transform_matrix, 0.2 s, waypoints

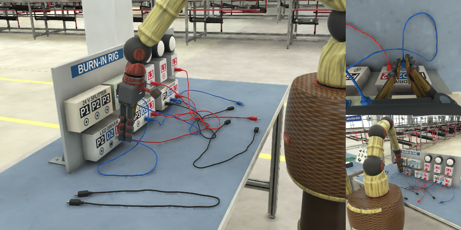R 727 27 81, 19 -8 -98, 37 93 0, 14. Camera 572 1162 558, 1 -94 -35, -100 1 -4
matrix: -0.907 0.374 0.191 0.727 0.366 0.927 -0.077 0.027 -0.206 0.001 -0.979 0.081; gripper: 0.014

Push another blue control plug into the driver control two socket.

matrix: -0.906 0.374 0.198 0.729 0.366 0.927 -0.078 0.026 -0.213 0.002 -0.977 0.058; gripper: 0.000
